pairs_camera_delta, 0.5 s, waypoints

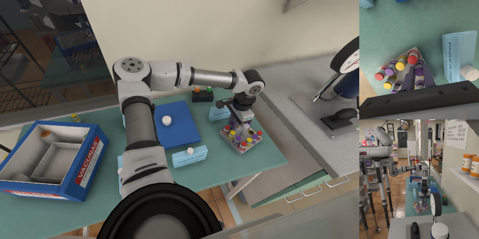R 229 22 677, 0 62 78, -30 -74 59, 20. Base. Head -16 52. Camera 598, 0 -62 -79

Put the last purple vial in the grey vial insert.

position x=+0 y=+2 z=+3 grip=+11 | base forward=+0 left=+0 turn_left=+0.0
